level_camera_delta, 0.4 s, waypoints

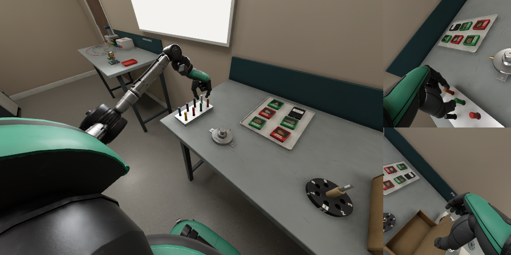R 497 41 28, 0 100 0, 55 0 84, 70, tips 15 4 125, 21 89 126, 4 89 125, -12 90 122, -27 88 109. L 26 336 524, 2 100 0, -97 2 -24, 15, tips 15 -26 124, 15 -68 125, 7 -44 74, -10 -40 66, -21 -39 60. Base. Head 33 40. Camera 1293, -5 72 69, 100 7 0

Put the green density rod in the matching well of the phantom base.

R500500500500500500501t500500500i500500500m500500500r500500500l499503499 L497517505500500500499i500500500m499500499r500500500l500500500 B500500500
